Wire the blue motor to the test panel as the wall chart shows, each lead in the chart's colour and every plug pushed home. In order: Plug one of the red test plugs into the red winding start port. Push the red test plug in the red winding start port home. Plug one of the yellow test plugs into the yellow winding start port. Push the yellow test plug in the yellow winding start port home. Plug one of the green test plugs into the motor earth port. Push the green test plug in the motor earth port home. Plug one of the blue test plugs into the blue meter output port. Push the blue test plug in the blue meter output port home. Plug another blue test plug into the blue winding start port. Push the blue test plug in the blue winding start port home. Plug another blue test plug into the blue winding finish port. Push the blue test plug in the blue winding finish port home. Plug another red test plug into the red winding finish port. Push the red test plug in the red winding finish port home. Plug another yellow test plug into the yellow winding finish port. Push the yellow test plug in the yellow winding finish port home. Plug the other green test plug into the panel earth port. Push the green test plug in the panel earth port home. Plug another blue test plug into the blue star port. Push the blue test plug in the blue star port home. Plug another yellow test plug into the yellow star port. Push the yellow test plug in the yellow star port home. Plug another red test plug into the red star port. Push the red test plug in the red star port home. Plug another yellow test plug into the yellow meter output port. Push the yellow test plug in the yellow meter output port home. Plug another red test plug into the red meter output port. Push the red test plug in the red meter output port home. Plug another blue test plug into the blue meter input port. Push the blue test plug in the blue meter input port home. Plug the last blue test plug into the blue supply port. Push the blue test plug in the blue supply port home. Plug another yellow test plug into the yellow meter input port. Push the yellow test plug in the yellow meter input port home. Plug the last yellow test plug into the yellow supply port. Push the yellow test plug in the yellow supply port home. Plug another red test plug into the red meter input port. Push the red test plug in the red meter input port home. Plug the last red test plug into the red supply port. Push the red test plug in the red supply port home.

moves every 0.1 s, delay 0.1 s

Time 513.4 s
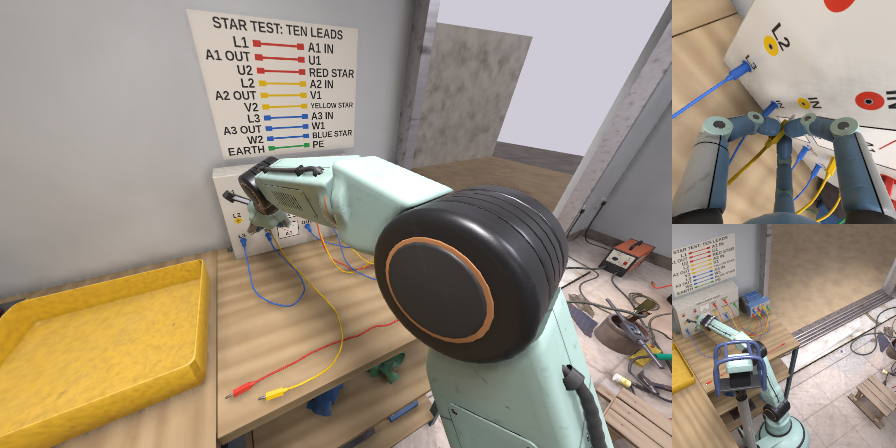C532 R452583387472570565565464567008t500487633i508504632m488507633e525530280 E476530

R496499508
R494500510501499500500
R495500510
R496499508
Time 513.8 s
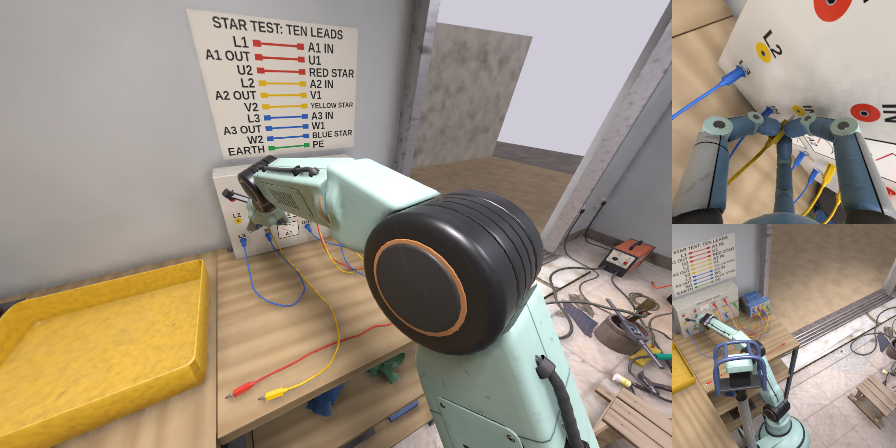C532 R450583390472570566565464567008t500487633i508504632m488507633e524532282 E476530

R497500506
hold
hold
Rm505495496
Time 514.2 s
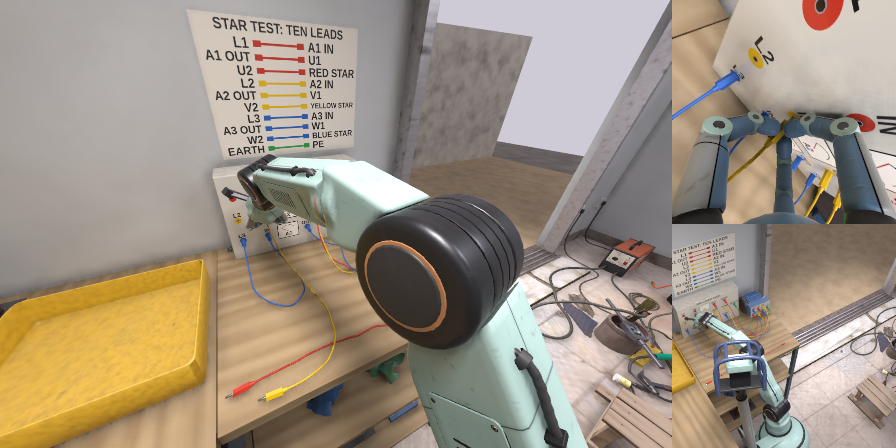C532 R449583392472570566565464567008t500487633i507504632m488507633e522534284 E476530

hold
Rm505495495
R500500501501500501500t500506496i498499499m507494494
R500499501504500502500t500509494i494496496m511491491
R500499501508499503500t500512491i490494492m514489487
R500498502509499504500i491495493
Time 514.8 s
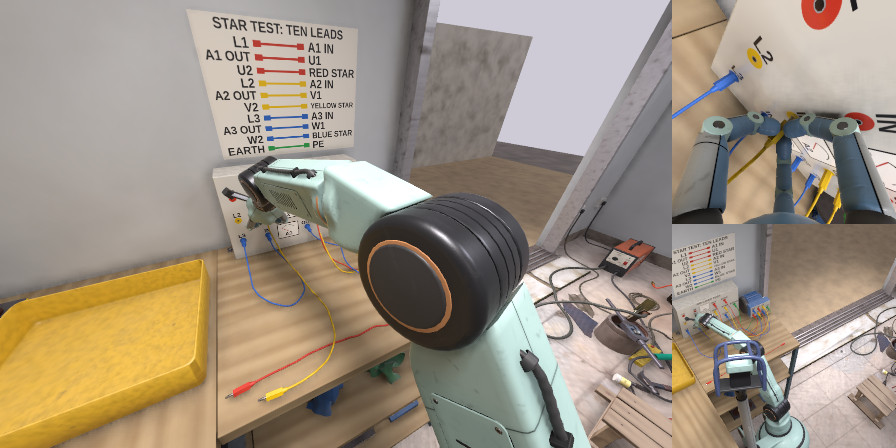C532 R449583393471568568565463566007t500487633i507504632m488507633e523533283 E476530

R499498502508499504500t500511492i496498497m513490488
R498499503505499502500t500510493i500500502m512491490
R498500504t500511492i500500502m513490489
R499500504t500512491i498499501m514489487
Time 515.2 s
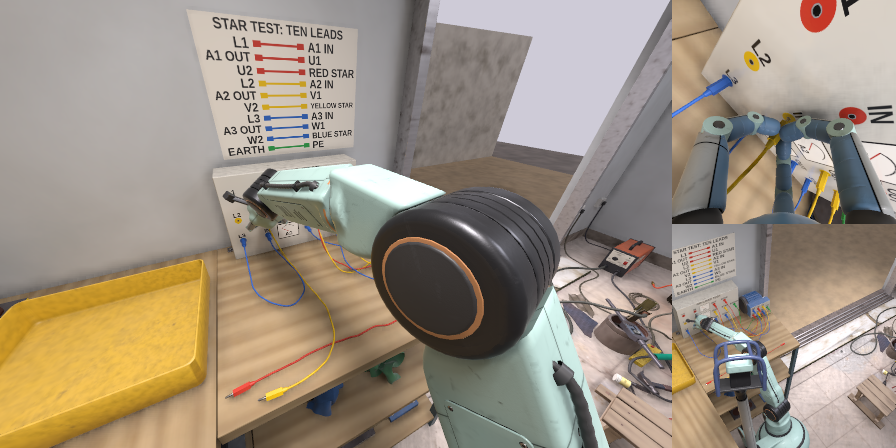C532 R449582393466559574566459563005t500487633i504502629m488506633e525531281 E476530

Rt500513490i498499500m515488486
hold
Ri498499500
Rt500510493m512491490
Rt500503498i499500500m504496497
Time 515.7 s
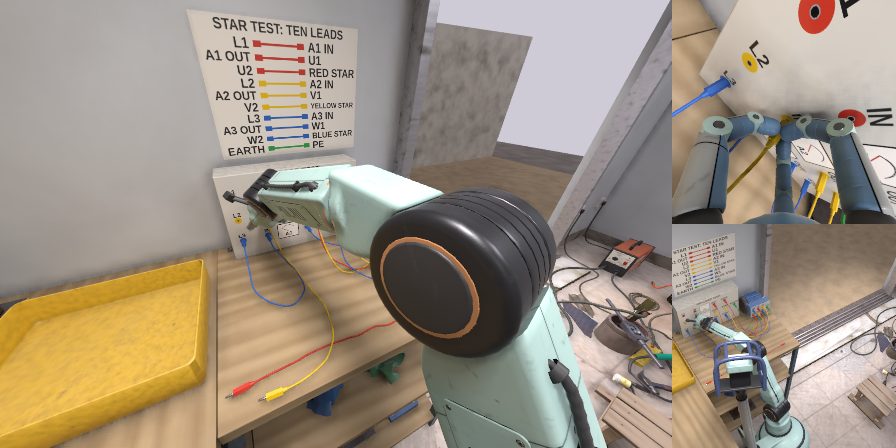C532 R449582394466558574566459563005t500487633i504502629m488506633e525531281 E476530

R500500501t500499500i501501500m499500500
R500500500t500497500i503502500m497502500
R501500498t500495500i505503500m495503500
R503501495497500499500t500495500i509505502m495503500
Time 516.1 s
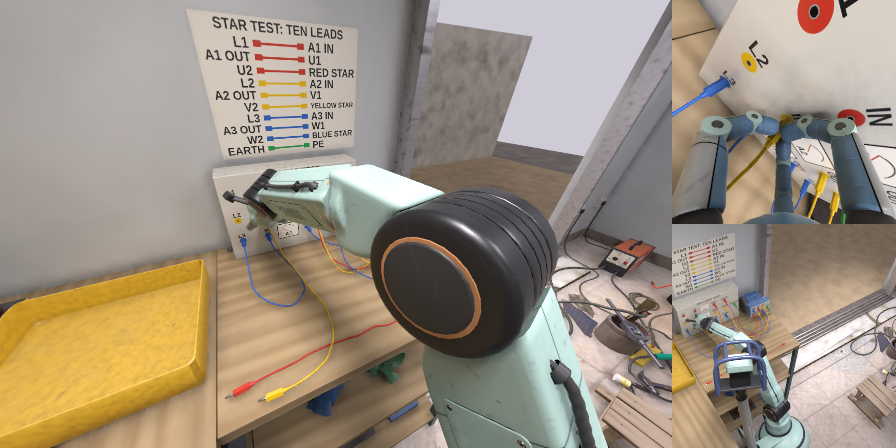C532 R449582393466558574566459563008t500485633i505503629m486507633e525531281 E476530

R503503493494500498500t500498500i508505503m499501500
R503503493494500497500t500500499i507504503
R503503493494500497500t500501499
R502502495
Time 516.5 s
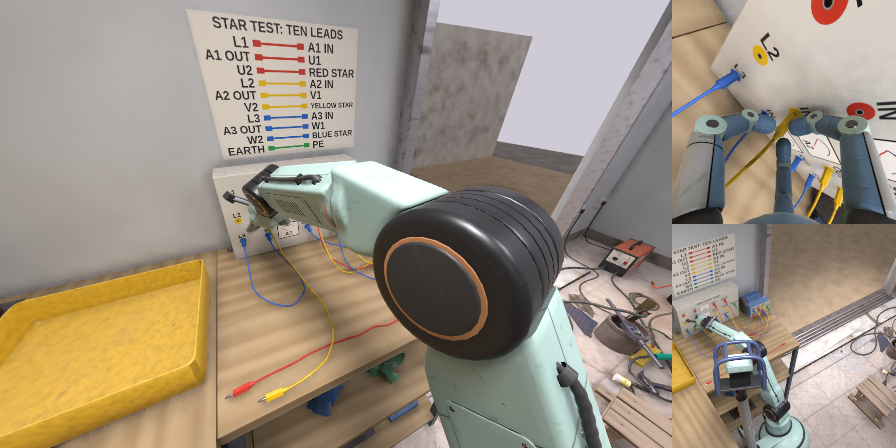C532 R450583391468565570565461565019t500482633i513508632m484509633e525531281 E476530

hold
hold
Rt500505500i496498500m505498499
hold
Rt500505500m505498500
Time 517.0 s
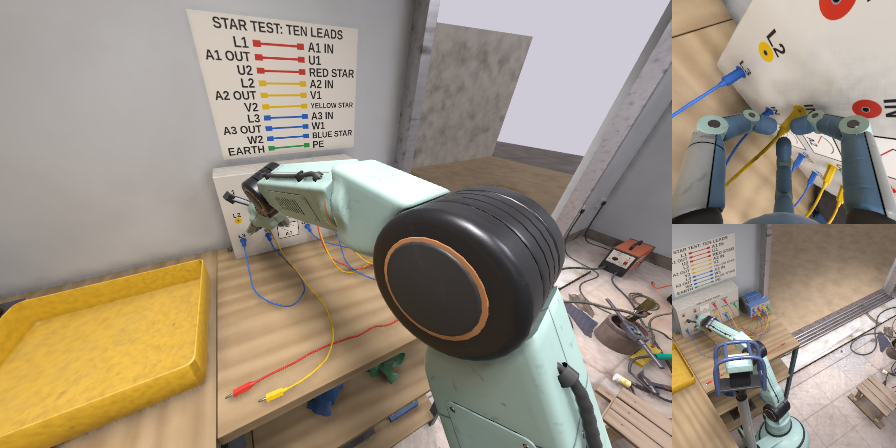C532 R451583390469566568564462566015t500484632i513508632m486508633e525531281 E476530

Rt500504500i496498500m504498500
Rt500504500i496498500m504498500
Rt500504500i496498500m504497500
Rt500501499i498499498m502498498
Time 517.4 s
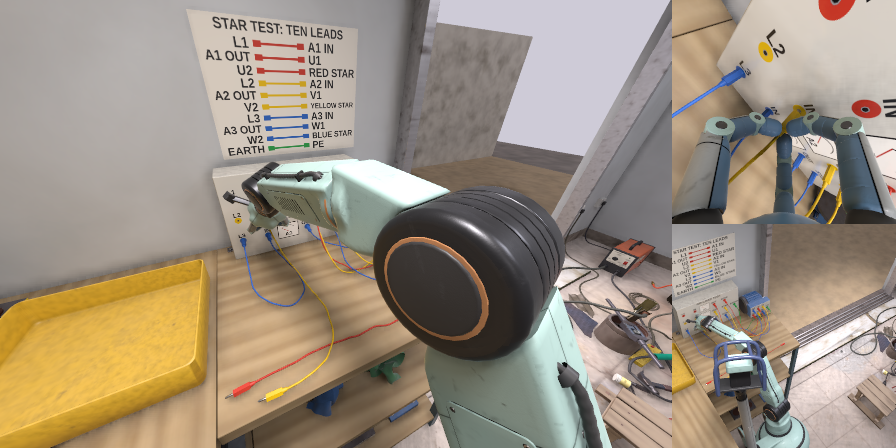C532 R451583390469566568564462566007t500489633i510506633m490506633e525531281 E476530

Rt500504496i493496494m507496494
Rt500508493i490494491m511493490
Rt500506495i493496495m509495492
Ri495497497
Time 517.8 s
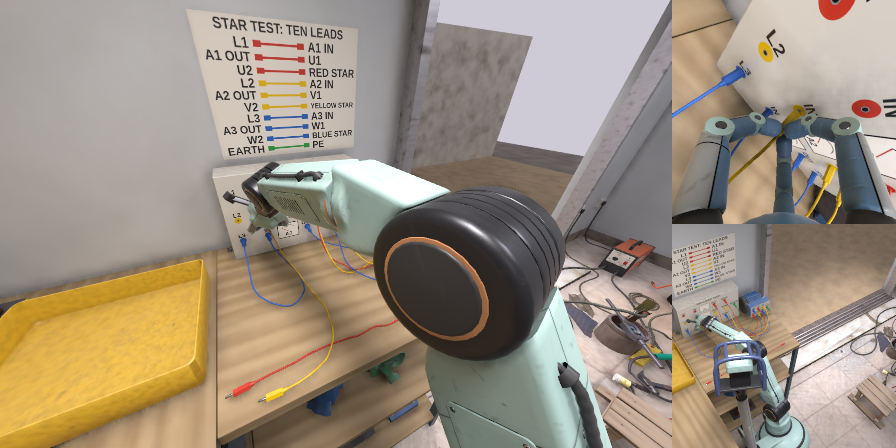C532 R451583390469566568564462566005t500488633i507504629m490506633e525531281 E476530

R498500504t500507495i495497498m510494492
R497500507t500507496i496498499m509494493
R496500509t500508495i495497498m510494492
R496500510t500509494i495497498m512493491
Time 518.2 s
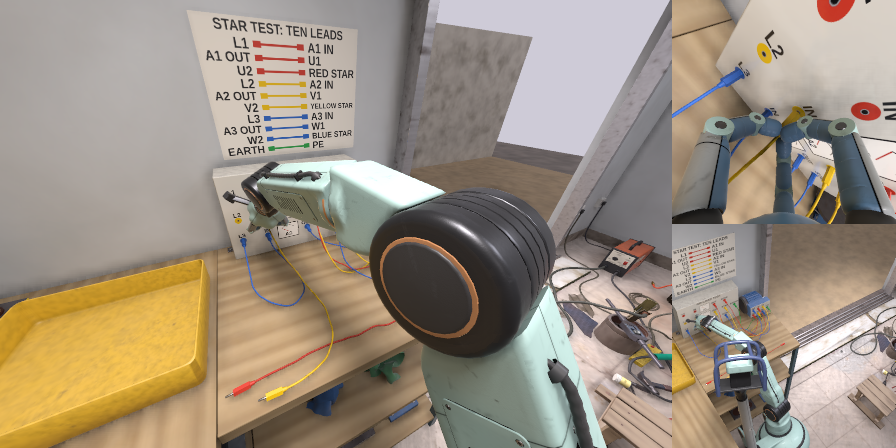C532 R450583391469567568564462566002t500488633i504502627m490505633e524531282 E476530

R496501510t500510493i494497497m514493490
hold
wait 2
R498501505t500510494
R499501503t500506495i498499499m509495493
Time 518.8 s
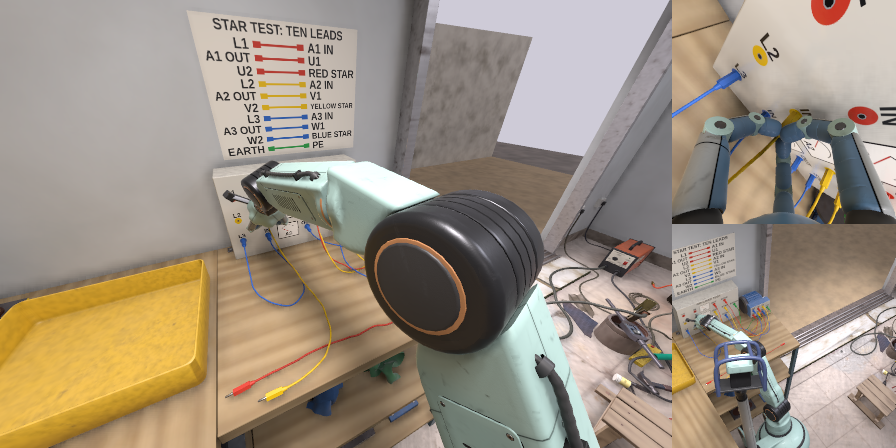C532 R450583392469567568564462567002t500488632i504502627m490505633e524532283 E476530

R500501501t500500498i506503503m502500497
R501501498t500495500i511506505m496503500
R502500495t500494501i512507506m495504500
R503498493t500494501i512507506m494504501
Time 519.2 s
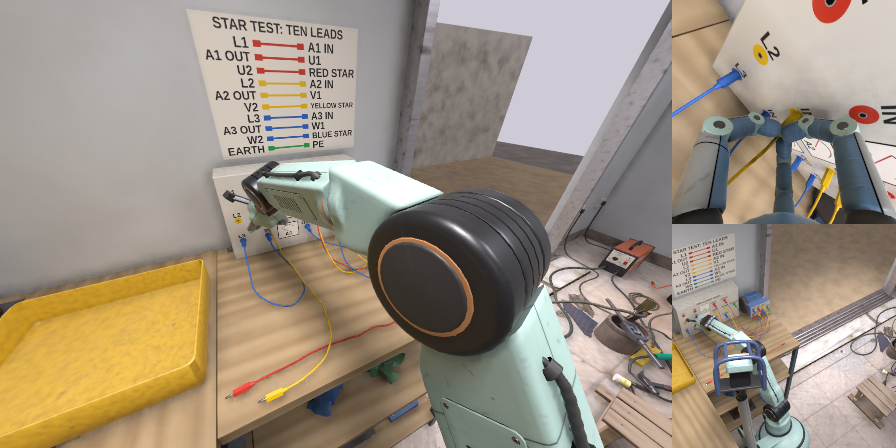C532 R450583391469566568564462566005t500487631i507503628m490506631e525531282 E476530

R504494490500499500500t500497501i506504503m497502501
R506490486499497500500i501501500
R508489479499490499500t500501500
R510492472498483498500t500501500
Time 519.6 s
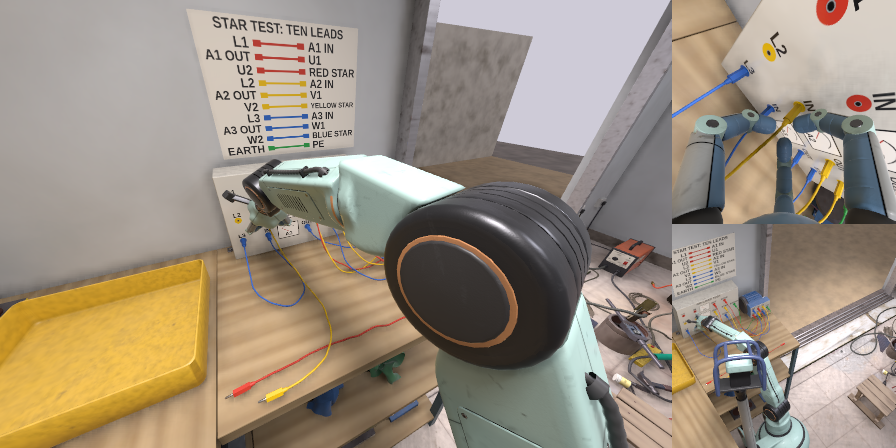C532 R452581386467566567563462568021t500482633i517510633m485509633e528528278 E476530

R513498463497477498500
R515503454497473498500
R516507449497473498500
R517510446497474498500
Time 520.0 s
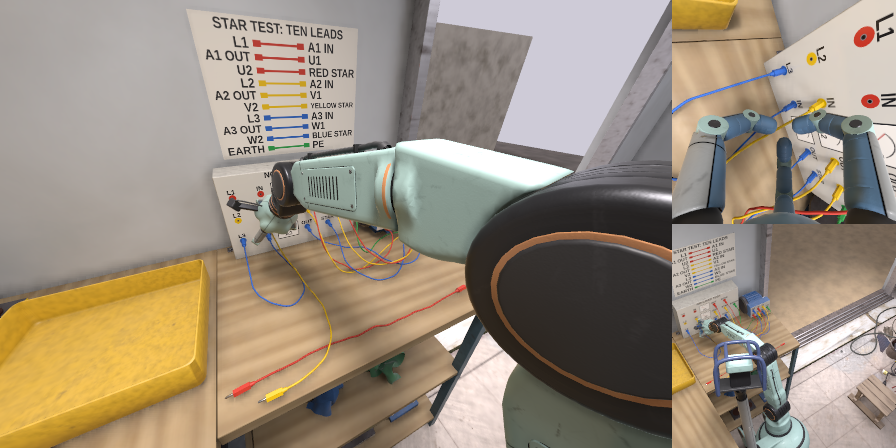C532 R457580370450569552537463585020t500483633i516509633m485509633e538522267 E476530

R517513445498475498500
R518515444498476498500
R518517444498478497500
R517517445498478497500
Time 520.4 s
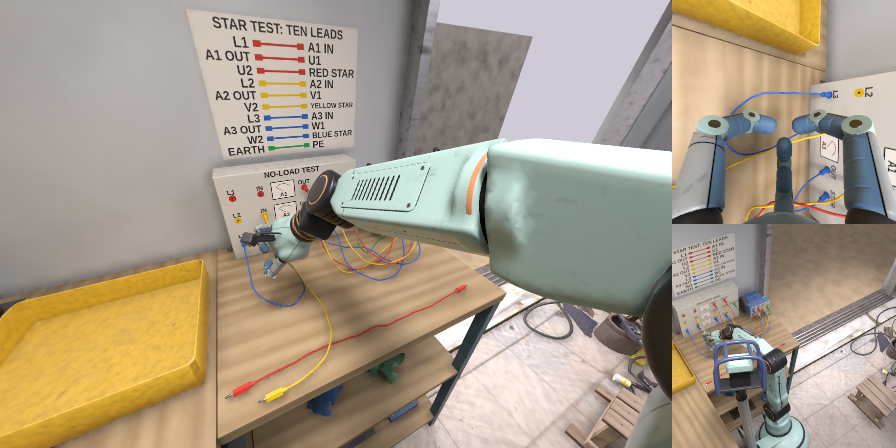C532 R464585346437572530503463593020t500483633i516509633m485509633e546518255 E476530

R517518445498478497500
R517519446498477497500
R518520447498475497500
R518521447499474496500
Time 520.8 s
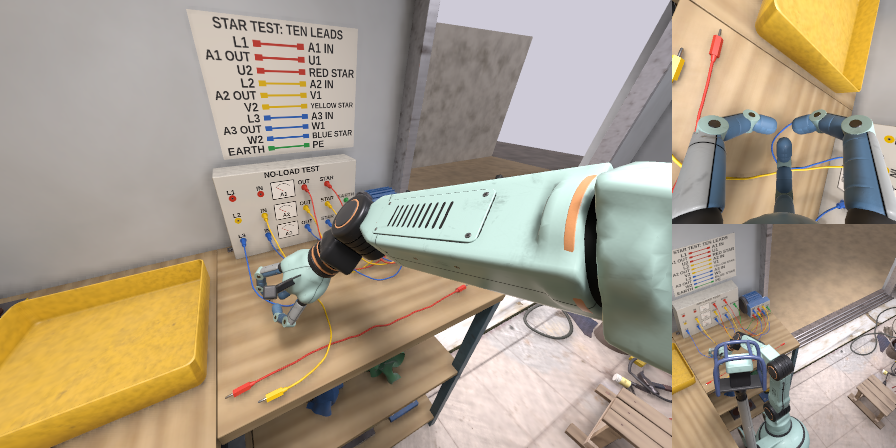C532 R472593321434575509472465589020t500483633i516509633m485509633e552516244 E476530

R515520453499473496500
R512518460499473496500
R509514472499478497500
R506508483499485498500
